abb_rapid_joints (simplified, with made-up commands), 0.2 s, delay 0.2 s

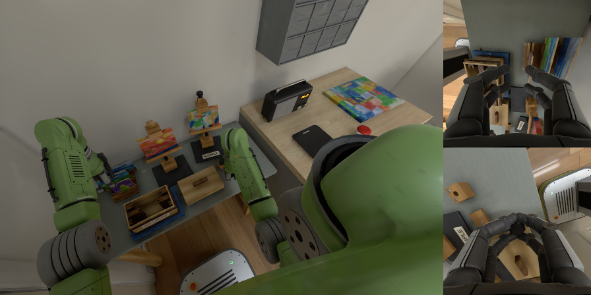R joints 9 -37 72 67 136 126 -33, 414 -249 70, 2 0 -100, -94 35 -2, 0, tips 18 -5 145, 18 5 145, -18 5 145, -18 -5 146. L joints 0 6 72 29 120 147 -58, 552 201 180, -9 1 -100, 99 4 -9, 26, tips 19 20 146, 18 -21 147, -18 -21 147, -18 21 146. Torso joints 736. Base. Camera 98 -35 794, 52 -28 -81, -47 -88 0
T_ROB_R: MoveAbsJ [8.8,-37.3,72.5,67.2,135.6,126.0,-32.7], v10, fine, tool0;
T_ROB_R: g_MoveTo 0.0;
T_ROB_R: Set_thumb [18.5,-5.4,144.9];
T_ROB_R: Set_index [18.4,4.5,145.2];
T_ROB_R: Set_middle [-18.4,4.7,145.0];
T_ROB_R: Set_ring [-18.4,-5.3,145.6];
T_ROB_L: MoveAbsJ [0.0,6.4,71.7,29.1,119.6,147.3,-57.6], v10, fine, tool0;
T_ROB_L: g_MoveTo 25.5;
T_ROB_L: Set_thumb [18.8,20.4,146.4];
T_ROB_L: Set_index [18.4,-21.1,146.7];
T_ROB_L: Set_middle [-18.4,-20.7,146.7];
T_ROB_L: Set_ring [-18.4,20.8,146.2];
Set_torso [736.4];
Set_base [0.0,0.0,0.0];

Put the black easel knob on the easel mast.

T_ROB_R: MoveAbsJ [3.5,-29.9,83.4,59.8,128.5,137.1,-43.5], v400, fine, tool0;
T_ROB_R: Set_thumb [18.5,18.6,130.0];
T_ROB_R: Set_index [18.4,-31.5,119.2];
T_ROB_R: Set_middle [-18.4,-30.3,120.0];
T_ROB_R: Set_ring [-18.4,30.8,119.6];
T_ROB_L: g_MoveTo 25.6;
T_ROB_L: Set_thumb [18.8,20.6,146.4];
T_ROB_L: Set_index [18.4,-21.0,146.7];
T_ROB_L: Set_middle [-18.4,-20.7,146.2];
T_ROB_L: Set_ring [-18.4,21.1,146.2];
Set_base [0.1,-0.1,0.0];
